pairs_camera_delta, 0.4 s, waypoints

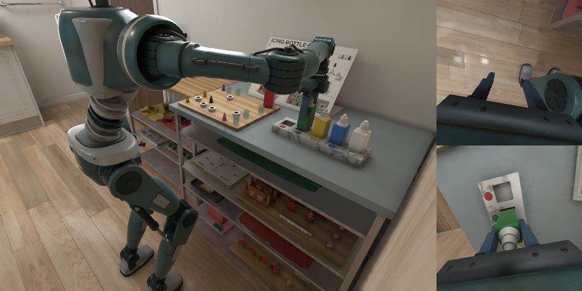R 312 -120 862, -2 85 52, 71 -35 61, 42. L -462 142 1363, -2 86 52, 71 38 -60, 61. Base. Camera 1309, 1 -85 -53

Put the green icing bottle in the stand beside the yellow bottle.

R: position x=-3 y=+13 z=+9 grip=-6 | L: position x=+0 y=+0 z=+0
